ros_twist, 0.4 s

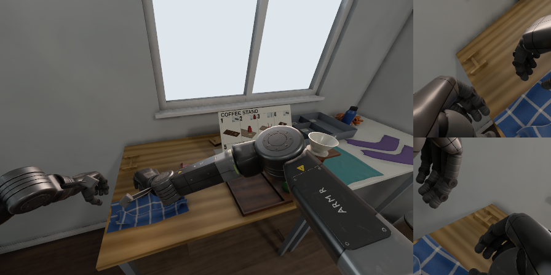R 533 178 862, 19 36 -92, 83 44 34, 22, tips 15 28 124, 21 65 125, 4 65 125, -13 66 122, -28 68 109. L 490 285 901, 4 -8 -100, -100 1 -4, 22, tips 15 -28 125, 21 -65 125, 4 -65 125, -13 -66 122, -28 -68 109. Base. Camera 125 -10 1354, 82 -13 -55, -14 -99 1

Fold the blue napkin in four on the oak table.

right_twist: {linear: {x: -0.017, y: -0.118, z: -0.042}, angular: {x: -0.15, y: 0.28, z: -0.45}}
right_gripper: {position: 0.022}
right_thumb: {thumb_x: 0.000, thumb_y: 0.000, thumb_z: 0.000}
right_index: {index_x: 0.000, index_y: 0.000, index_z: 0.000}
right_middle: {middle_x: 0.000, middle_y: 0.000, middle_z: 0.000}
right_ring: {ring_x: 0.000, ring_y: 0.000, ring_z: 0.000}
right_little: {little_x: 0.000, little_y: 0.000, little_z: 0.000}
left_twist: {linear: {x: -0.001, y: -0.090, z: -0.094}, angular: {x: -0.13, y: -0.05, z: 0.26}}
left_gripper: {position: 0.022}
left_thumb: {thumb_x: 0.000, thumb_y: 0.000, thumb_z: 0.000}
left_index: {index_x: 0.000, index_y: 0.000, index_z: 0.000}
left_middle: {middle_x: 0.000, middle_y: 0.000, middle_z: 0.000}
left_ring: {ring_x: 0.000, ring_y: 0.000, ring_z: 0.000}
left_little: {little_x: 0.000, little_y: 0.000, little_z: 0.000}
cmd_vel: {linear: {x: 0.000, y: 0.000}, angular: {z: 0.000}}
